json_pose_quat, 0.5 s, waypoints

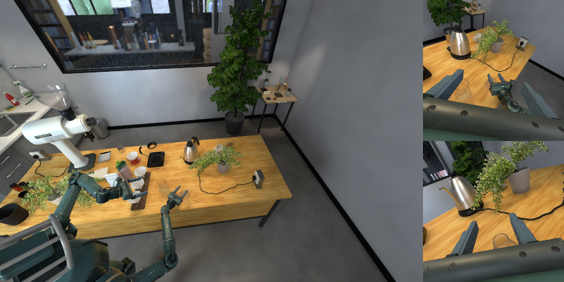R 691 -92 116, 99 3 -14, 2 -99 -11, 60. L 488 29 379, 83 -34 -44, -39 -92 -1, 110. Base. Camera 279 -607 1274, 61 36 -70, 50 -86 0
{"right": {"position": [0.691, -0.092, 0.116], "rotation": [0.046, -0.755, 0.029, -0.654], "gripper": 0.060}, "left": {"position": [0.488, 0.029, 0.379], "rotation": [0.099, 0.830, -0.171, 0.521], "gripper": 0.110}, "base": [0.000, 0.000, 0.000]}

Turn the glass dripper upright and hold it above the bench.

{"right": {"position": [0.696, -0.092, 0.083], "rotation": [0.015, -0.760, -0.029, -0.649]}}
